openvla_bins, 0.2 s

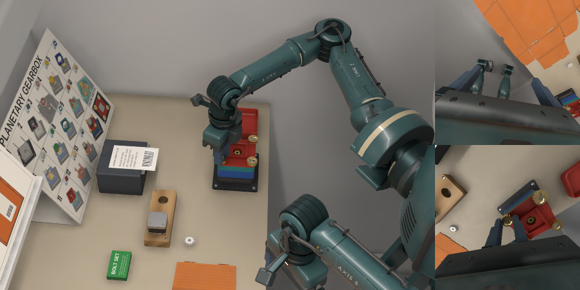R 10 27 1602, -2 69 72, 50 -62 61, 23. L 132 260 1173, -2 69 72, -54 -61 58, 110. Base. Camera 1268, 2 -69 -72

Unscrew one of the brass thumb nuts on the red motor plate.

128 128 128 130 70 65 30 128 128 128 128 128 128 255 128 128 128
